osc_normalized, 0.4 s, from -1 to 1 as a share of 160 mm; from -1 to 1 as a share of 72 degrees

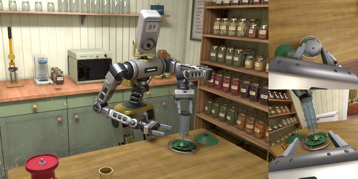R 366 -109 77, 94 34 0, 34 -94 0, 100. L 463 -72 216, 38 -26 -89, -57 -82 0, 53. Base. Camera 1348 -1230 717, -73 64 -26, 66 75 2

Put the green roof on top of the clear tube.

[0.004, 0.002, 0.000, 0.000, 0.000, 0.000, -0.82, -0.006, -0.001, -0.055, 0.000, 0.000, 0.000, 0.24, 0.000, 0.000, 0.000]
